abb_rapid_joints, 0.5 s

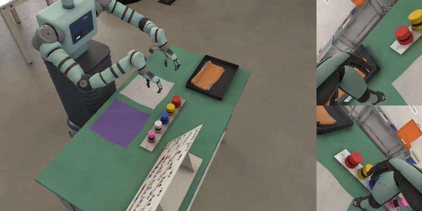R joints 60 19 -32 83 54 -108 79, 610 -68 127, 0 0 -100, 100 -1 0, 54, tips 12 6 104, 17 72 105, 3 73 105. L joints 58 32 -34 88 61 -102 76, 612 134 128, 0 0 -100, -100 1 0, 53, tips 12 -7 104, 18 -72 105, 3 -72 105. Torso joints 256. Base. Camera 1102 -897 1103, -32 57 -76, 87 49 0
T_ROB_R: MoveAbsJ [60.1,19.2,-32.2,83.2,54.2,-107.9,79.1], vmax, fine, tool0;
T_ROB_R: g_MoveTo 53.5;
T_ROB_R: Set_thumb [12.5,6.5,104.2];
T_ROB_R: Set_index [17.5,72.5,105.3];
T_ROB_R: Set_middle [3.2,72.7,105.1];
T_ROB_L: MoveAbsJ [58.1,31.7,-34.1,88.5,61.5,-101.8,75.7], vmax, fine, tool0;
T_ROB_L: g_MoveTo 52.9;
T_ROB_L: Set_thumb [12.2,-6.7,104.4];
T_ROB_L: Set_index [17.7,-72.1,105.5];
T_ROB_L: Set_middle [3.3,-72.3,105.1];
Set_torso [255.6];
Set_base [0.0,0.0,0.0];

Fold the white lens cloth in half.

T_ROB_R: MoveAbsJ [56.6,20.0,-33.8,83.0,50.5,-102.7,77.8], vmax, fine, tool0;
T_ROB_R: g_MoveTo 54.6;
T_ROB_R: Set_thumb [12.6,6.2,104.2];
T_ROB_R: Set_index [17.4,72.7,105.3];
T_ROB_R: Set_middle [3.3,72.1,105.1];
T_ROB_L: MoveAbsJ [56.0,30.0,-36.2,85.8,56.7,-95.8,73.2], vmax, fine, tool0;
T_ROB_L: g_MoveTo 54.7;
T_ROB_L: Set_thumb [13.2,-5.7,104.4];
T_ROB_L: Set_index [17.7,-72.3,105.5];
T_ROB_L: Set_middle [3.3,-72.5,105.2];
Set_base [0.1,0.1,0.0];
